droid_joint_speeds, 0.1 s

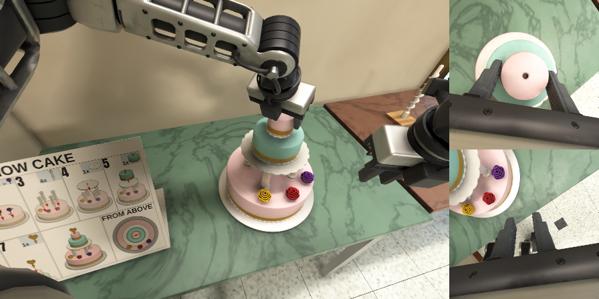R joints 90 51 -85 125 -103 87 64, 409 -158 280, 29 5 -96, 18 -98 0, 25. L joints 109 21 -112 100 -103 59 67, 518 19 286, 48 -15 -87, -31 -95 0, 63. Torso joints 463. Base. Head 18 46. Camera 116 25 577, 66 21 -72, 31 -95 0

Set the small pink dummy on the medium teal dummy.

[0.00, 0.00, 0.00, 0.00, 0.00, 0.00, 0.00, 0.77, 0.00, 0.00, 0.00, 0.00, 0.00, 0.00, 0.00, 0.31, 0.000, 0.000, 0.000, 0.00, 0.00, 0.00]
